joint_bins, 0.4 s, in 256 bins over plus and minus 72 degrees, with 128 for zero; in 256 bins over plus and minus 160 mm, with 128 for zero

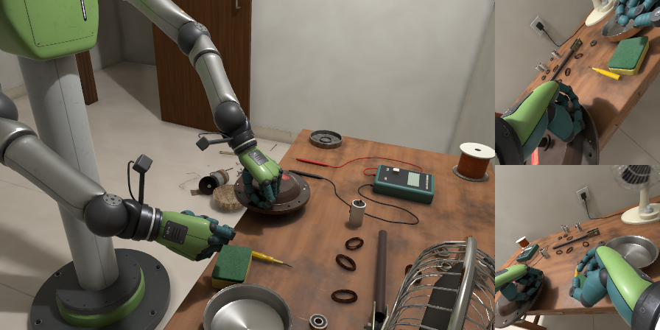R joints 45 17 -32 34 110 -40 -20, 731 -152 821, 8 86 -50, 100 -7 3, 5, tips 18 33 107, 18 61 108, 6 44 74, -10 40 66, -22 39 59. L joints 59 5 -81 43 33 -37 47, 720 17 765, 9 -1 -100, -98 20 -9, 0, tips 18 -36 106, 21 -55 108, 6 -44 67, -10 -42 60, -21 -41 54. Camera 1103 -649 1318, -47 73 -50, 84 54 1

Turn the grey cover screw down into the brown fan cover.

128 128 128 128 128 128 128 13 128 128 128 128 128 128 128 128 128 128 128 128 128 128 128 129 127 126 128 121 123 142 4 128 136 131 128 121 132 128 128 128 128 128 128 128 128 129
